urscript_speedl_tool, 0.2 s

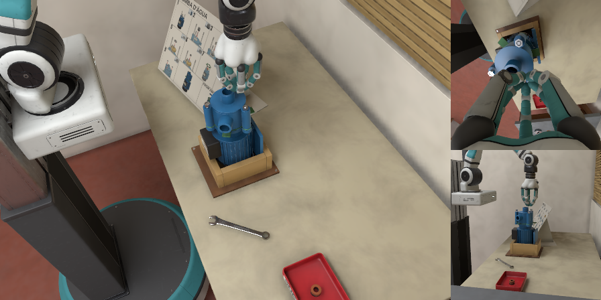R -21 658 721, -4 100 0, 68 3 -73, 9, tips 0 -13 147, 11 -4 147, 7 10 147, -7 10 147, -11 -4 147. Base. Camera 973, -6 78 62, 100 8 0

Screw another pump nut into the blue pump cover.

speedl(in_tool([0.017, -0.028, -0.008, -0.03, -0.03, -2.09]), a=5)
rq_move(246)
set_thumb([0.000, 0.000, 0.000])
set_index([0.000, 0.000, 0.000])
set_middle([0.000, 0.000, 0.000])
set_ring([0.000, 0.000, 0.000])
set_little([0.000, 0.000, 0.000])
set_base([0.000, 0.000, 0.00])
